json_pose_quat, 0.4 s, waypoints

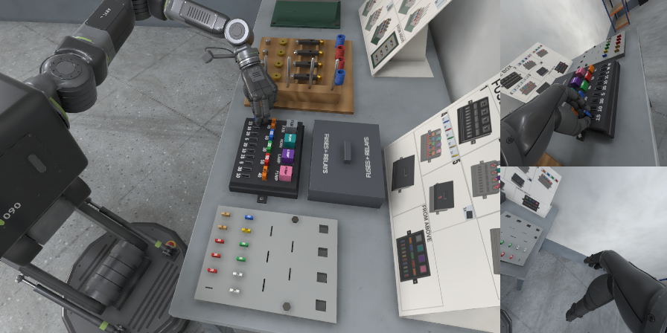R 395 -183 322, 0 0 -100, 100 0 0, 96, tips 15 -12 123, 21 106 124, 4 106 125, -13 107 122, -28 104 102. L 384 463 40, 15 -17 -97, -75 63 -22, 5, tips 14 -38 124, 23 -61 126, 6 -56 124, -10 -43 56, -22 -42 50. Base. Camera 663 -86 655, -30 51 -81, 90 43 -6
{"right": {"position": [0.395, -0.183, 0.322], "rotation": [0.001, -0.707, -0.707, 0.001], "gripper": 0.096, "thumb": [0.015, -0.012, 0.123], "index": [0.021, 0.106, 0.124], "middle": [0.004, 0.106, 0.125], "ring": [-0.013, 0.107, 0.122], "little": [-0.028, 0.104, 0.102]}, "left": {"position": [0.384, 0.463, 0.040], "rotation": [0.031, -0.419, 0.901, -0.110], "gripper": 0.005, "thumb": [0.014, -0.038, 0.124], "index": [0.023, -0.061, 0.126], "middle": [0.006, -0.056, 0.124], "ring": [-0.010, -0.043, 0.056], "little": [-0.022, -0.042, 0.050]}, "base": [0.000, 0.000, 0.000]}

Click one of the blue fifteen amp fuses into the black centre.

{"right": {"rotation": [0.001, -0.707, -0.707, 0.000]}, "left": {"position": [0.385, 0.464, 0.051], "gripper": 0.004, "thumb": [0.014, -0.039, 0.123], "index": [0.023, -0.060, 0.126], "middle": [0.006, -0.057, 0.124]}}
